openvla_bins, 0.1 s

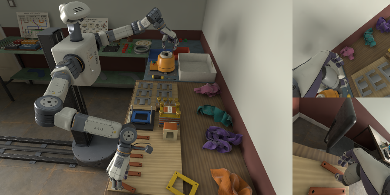R -101 361 767, 1 79 62, -42 56 -71, 29, tips 15 25 124, 24 68 125, 6 69 126, -10 40 66, -21 39 60. L 151 -321 1171, 1 79 61, -99 -5 9, 42, tips 15 -18 124, 24 -75 125, 6 -75 125, -10 -40 66, -22 -39 60. Base. Camera 807, -2 -79 -61

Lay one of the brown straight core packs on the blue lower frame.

128 128 128 128 128 128 76 128 128 128 128 128 128 128 128 128 128 128 128 128 128 128 128 128 128 128 128 128 110 128 128 128 128 128 128 128 128 128 128 128 128 128 128 128 128 128 128
